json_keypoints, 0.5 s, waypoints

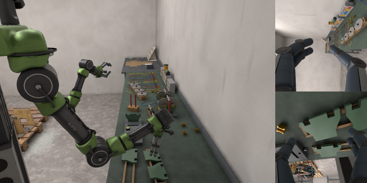R 582 -185 944, -17 15 -97, -60 -80 -2, 117, tips 0 -68 146, 12 67 147, -12 67 147. L 602 462 1260, 91 42 -2, -2 -1 -100, 35, tips 0 27 145, 12 -26 147, -12 -25 146. Base. Camera 66 -910 1600, 47 81 -35, 86 -51 -2
{"right": {"points": [602.1, -202.6, 1060.8, 623.1, -129.7, 945.2, 540.6, -239.4, 942.6], "thumb": [0.0, -67.8, 145.6], "index": [11.5, 66.6, 146.9], "middle": [-11.5, 66.6, 146.9]}, "left": {"points": [493.0, 411.5, 1262.0, 601.4, 461.8, 1232.2, 602.2, 462.2, 1287.5], "thumb": [0.0, 26.7, 145.1], "index": [11.5, -26.0, 146.8], "middle": [-11.5, -25.4, 146.2]}, "base": [0.0, 0.0, 0.000]}

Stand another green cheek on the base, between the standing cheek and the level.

{"right": {"points": [602.7, -197.6, 1002.2, 624.7, -124.5, 886.8, 541.8, -234.5, 883.6], "thumb": [0.0, -68.3, 146.0], "index": [11.5, 67.4, 146.6], "middle": [-11.5, 67.4, 146.6]}, "left": {"points": [493.4, 411.5, 1261.4, 601.8, 461.7, 1231.7, 602.7, 462.1, 1286.8], "thumb": [0.0, 26.8, 145.0], "index": [11.5, -25.9, 146.9], "middle": [-11.5, -25.1, 146.2]}}
